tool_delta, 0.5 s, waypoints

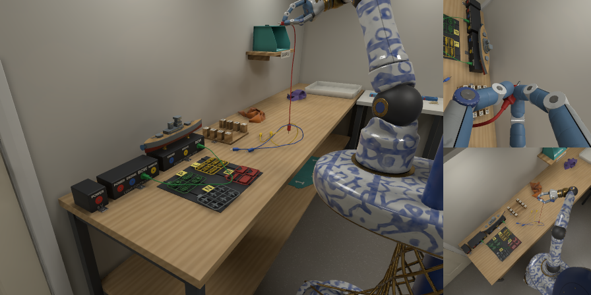R 248 -12 1183, -91 38 -14, -32 -45 83, 4, tips 0 -13 146, 2 1 145, -12 8 146. Base. Camera 514, 0 41 91, 100 0 0

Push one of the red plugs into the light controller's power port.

R499500500500500500496t500508496i492496495m509493494 B500500500
